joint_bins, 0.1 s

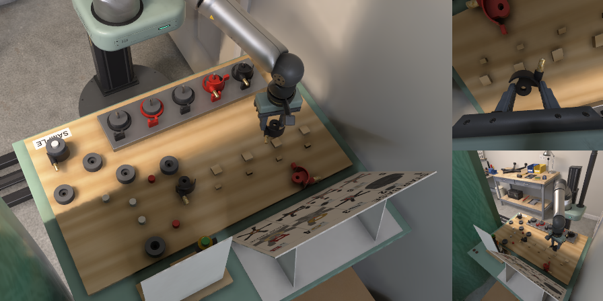R joints -5 50 21 62 -17 70 40, 676 181 881, 0 0 -100, -26 -97 0, 43. Torso joints 422. Camera 1214 -358 1988, -41 30 -86, 49 87 7

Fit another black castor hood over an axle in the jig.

136 115 131 149 129 120 117 71 128
